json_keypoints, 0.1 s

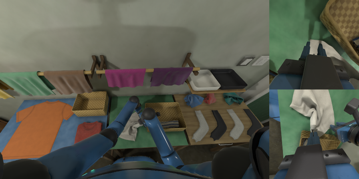R 396 -82 917, 17 7 -98, 89 42 19, 2. L 539 -53 814, 10 -14 -99, -82 -57 -1, 29. Base. Head -3 52. Camera 106 -4 1684, 62 -3 -78, -5 -100 0
{"right": {"points": [375.1, -90.0, 1034.8, 386.3, -86.1, 914.9, 405.7, -77.0, 919.0]}, "left": {"points": [526.7, -36.3, 932.3, 518.9, -66.8, 814.0, 559.0, -38.7, 814.2]}, "base": [0.0, 0.0, 0.000], "head": [-0.053, 0.900]}

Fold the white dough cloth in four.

{"right": {"points": [375.0, -89.8, 1034.9, 387.0, -85.6, 915.1, 404.9, -77.1, 918.9]}, "left": {"points": [525.8, -36.2, 931.0, 518.0, -66.7, 812.7, 558.1, -38.6, 812.9]}, "base": [-0.1, 0.0, 0.000]}
